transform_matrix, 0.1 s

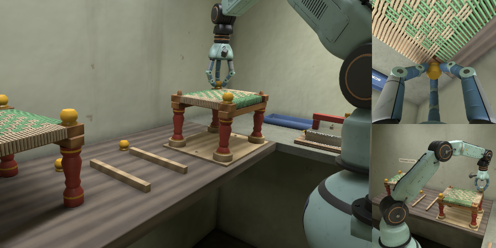R 556 -236 206, 0 -1 -100, 95 31 0, 26, tips 0 -21 146, 18 10 146, -19 11 146. Base. Camera -147 621 322, 69 -68 -25, -69 -72 5
matrix: -0.306 0.952 0.003 0.556 0.952 0.306 -0.005 -0.236 -0.006 0.001 -1.000 0.206; gripper: 0.026; thumb: 0.000 -0.021 0.146; index: 0.018 0.010 0.146; middle: -0.019 0.011 0.146
base: 0.000 0.000 0.000

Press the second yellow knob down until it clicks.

gripper: 0.031; thumb: 0.000 -0.024 0.146; index: 0.021 0.012 0.146; middle: -0.022 0.013 0.146
